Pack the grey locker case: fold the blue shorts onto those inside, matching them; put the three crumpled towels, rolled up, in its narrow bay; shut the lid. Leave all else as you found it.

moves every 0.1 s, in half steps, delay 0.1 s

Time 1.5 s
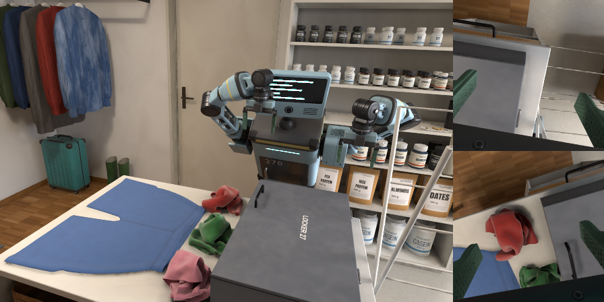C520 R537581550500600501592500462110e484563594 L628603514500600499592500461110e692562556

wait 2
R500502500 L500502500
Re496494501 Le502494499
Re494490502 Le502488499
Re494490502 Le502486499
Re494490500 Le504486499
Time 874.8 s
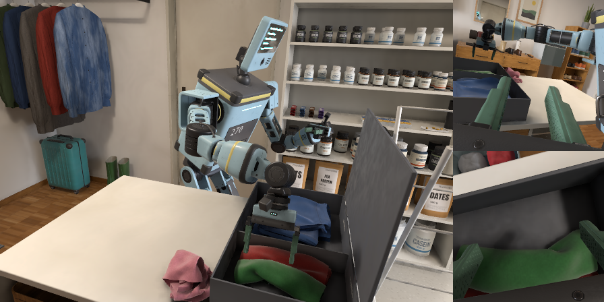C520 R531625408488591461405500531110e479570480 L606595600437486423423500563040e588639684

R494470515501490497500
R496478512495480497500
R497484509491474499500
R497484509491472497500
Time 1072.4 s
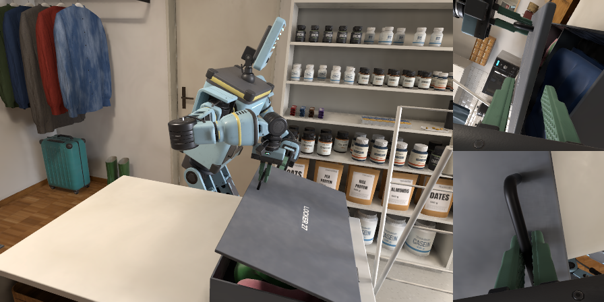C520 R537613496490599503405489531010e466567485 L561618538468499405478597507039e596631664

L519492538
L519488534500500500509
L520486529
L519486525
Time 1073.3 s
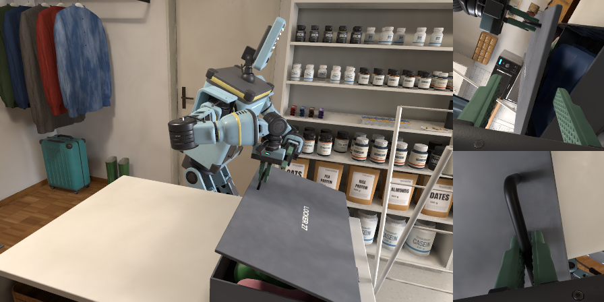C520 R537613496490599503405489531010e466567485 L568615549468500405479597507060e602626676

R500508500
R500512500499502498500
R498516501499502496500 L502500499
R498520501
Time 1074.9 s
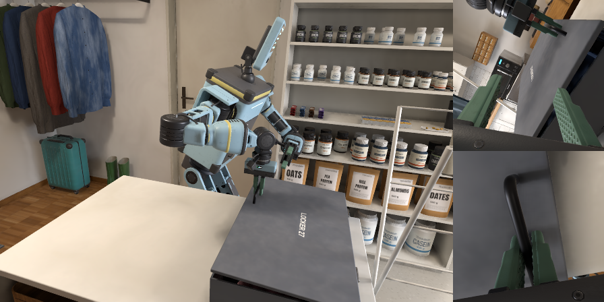C520 R534627497499600500405499531010e457565488 L567615549468500405479597507060e602626676

R506502498
R506506498499500498500
R504506499
R504506499499502498500
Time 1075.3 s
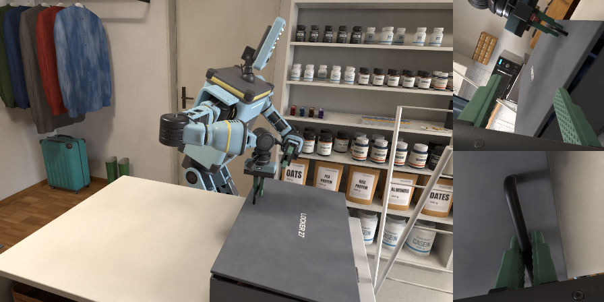C520 R534628497500600499405500531010e457565488 L568615549468499405479597507060e602626676

hold
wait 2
R504500499
R504502499
R502502499
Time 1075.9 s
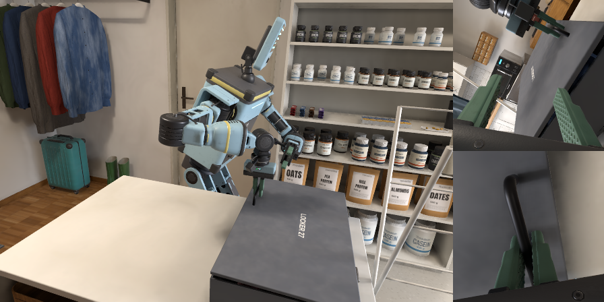C520 R534629497500600499405500531010e457565488 L568615549468499405479597507060e602626676

R502502499
R502504499
hold
R502502499
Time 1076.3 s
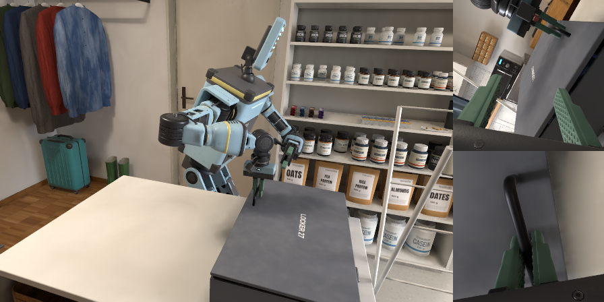C520 R533630497500600499405501531010e457565488 L568615549468499405479597507060e602626676

R502504499
hold
R504502499
R504504499
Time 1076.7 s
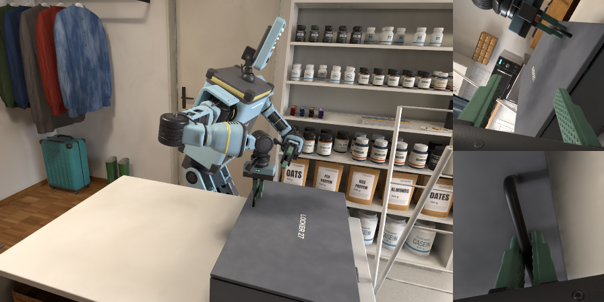C520 R533631497500600499405501531010e457565488 L568615549468499405479597507060e602626676

R502504499
hold
R504502499
R504504499
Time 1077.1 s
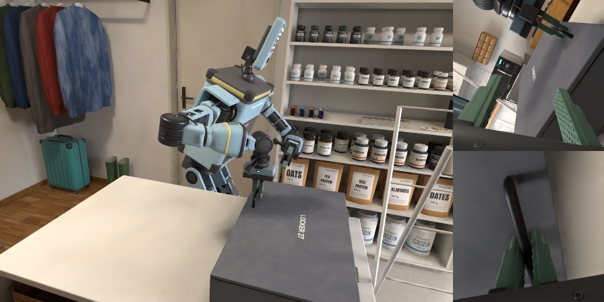C520 R533632497500600499405500531010e457565488 L568615549468499405479597507060e602626676

R504504499
R504506499
R502500499500500500500
hold
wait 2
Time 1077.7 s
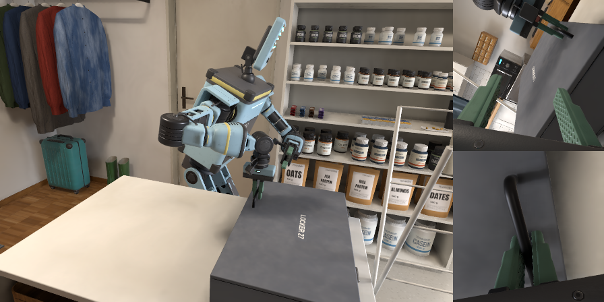C520 R533632497500600499405500531010e457565488 L568615549468499405479597507060e602626676

hold
hold
R502500499500502500516
R504500499
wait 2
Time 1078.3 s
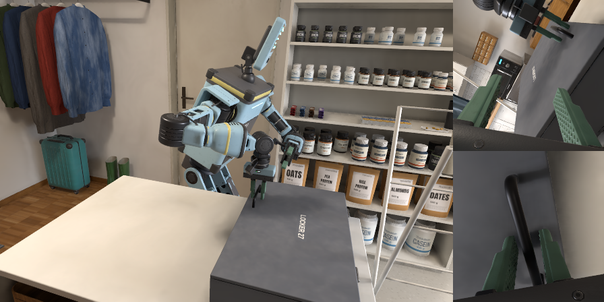C520 R534632497500600499405500531026e457565488 L568615549468499405479597507060e602626676

hold
hold
R498480501500500500506 L502498506500500500504
R498460501500498500513 L503496510500500500508
R498452501 L504494511
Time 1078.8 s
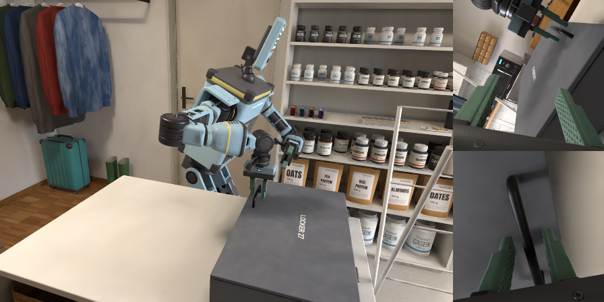C520 R533629497500600499405500531038e457565488 L568614550468499405479597507068e602626676

R496454501500500500509 L506494513500500500505
R494456500 L506494513
R489454497500500500511 L506494513500500500504
R479452494 L506494513
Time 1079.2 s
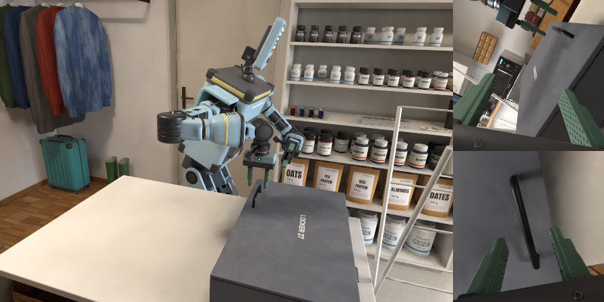C520 R532618497500600499405501531055e455563489 L569613553468499405478597507077e604625679

R468452492500500500511 L504492513500500500506
R459454490 L505492515
R454454488501500502511 L507494515500500500505
R451458486 L507494515
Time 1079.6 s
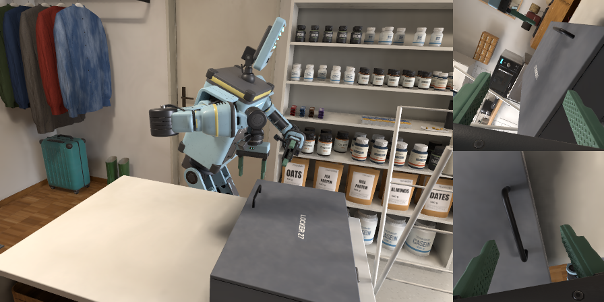C520 R525608495501600499405501531077e448559493 L570612556468500405478597507088e605624682

R451462485500500500506e454494532 L505492515500500500505
R449468485e457492535 L508492516
R449472487500500500507e459488536 L507492515500500500505
R449474487501500502500e463494533 L505494515
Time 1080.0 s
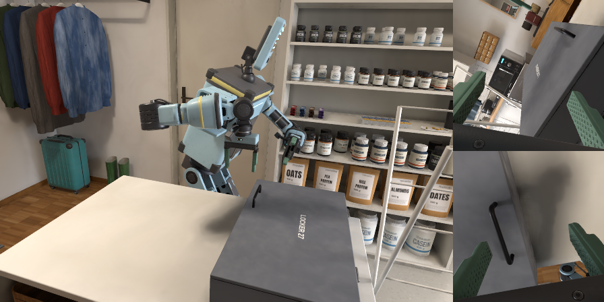C520 R514600491501600499405501531093e438557500 L572610559468500405478597507098e606622685

R451476485501500502506e463496533 L505492515500500500504
R451480486 L504494513
R450484489500500500505 L506496513500500500505
R450486489 L506494513
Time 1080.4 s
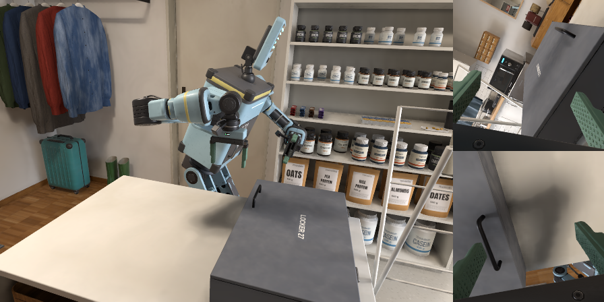C520 R503595488500600499405501530105e430555508 L573609562468500405478597507107e607620689

R452488488500500500505e473490538 L504492511498500501503
R453490486e475486538 L506494511
R456492487e477480539 L506496511
R473496494e487484525
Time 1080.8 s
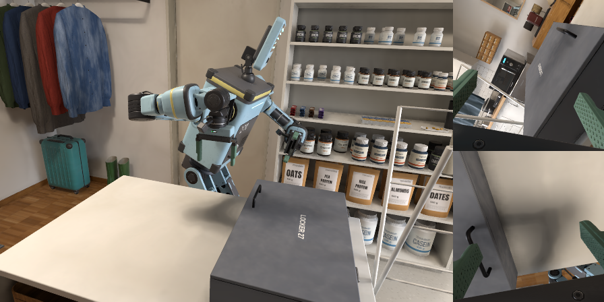C520 R492592486501600499405501530110e423553517 L575607565468499405478597506110e609618692

hold
R500500500
hold
hold
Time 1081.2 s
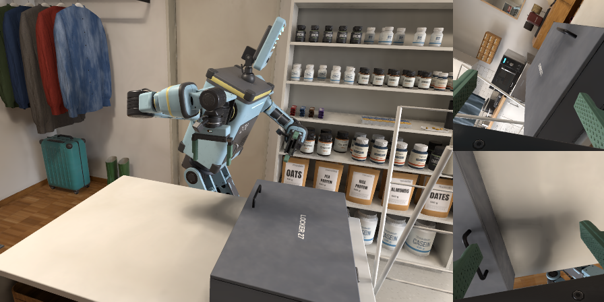C520 R490592485501600499405501530110e421551520 L575607565468499405478597506110e609617692

hold
hold
hold
hold
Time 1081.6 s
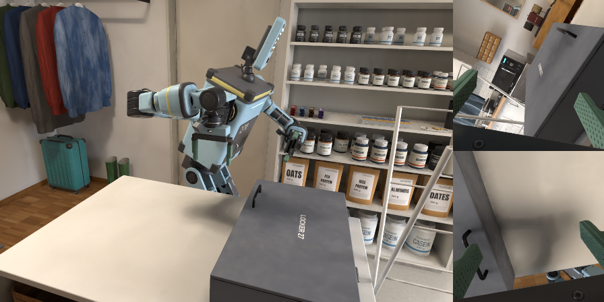C520 R490592485501600499405501530110e421551520 L574607565468499405478597506110e609617692

hold
hold
hold
hold
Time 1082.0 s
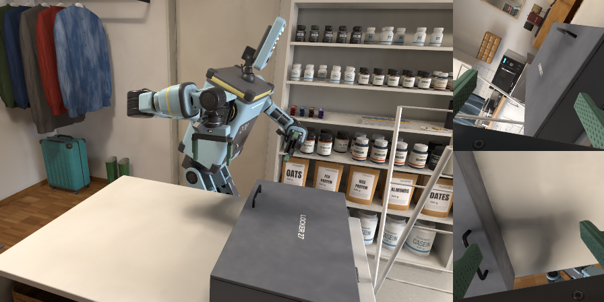C520 R490592485501600499405501530110e421551520 L574607565468499405478597506110e609617692

done
